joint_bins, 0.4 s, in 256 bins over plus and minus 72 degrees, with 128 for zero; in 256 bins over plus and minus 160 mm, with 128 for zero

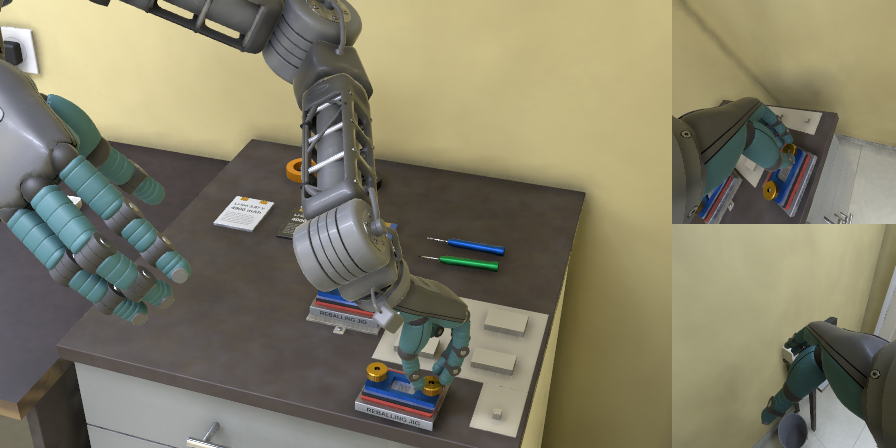R joints 89 41 -74 121 -139 85 -56, 571 -60 1243, 46 52 -72, 81 -58 10, 96, tips 15 -12 123, 21 106 124, 4 106 125, -13 107 122. L joints 54 46 -77 96 32 -98 120, 538 314 858, 0 0 -100, -35 -94 0, 16, tips 15 -31 125, 24 -60 126, 7 -63 126, -10 -40 66. Torso joints 400. Base. Camera 966 -362 1547, -54 65 -53, 77 64 -1

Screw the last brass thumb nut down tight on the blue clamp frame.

128 128 128 128 128 128 128 255 128 128 128 128 128 128 128 128 128 128 128 128 127 128 127 128 127 130 127 4 129 124 126 128 131 127 128 132 127 128 128 128 128 128 128 128
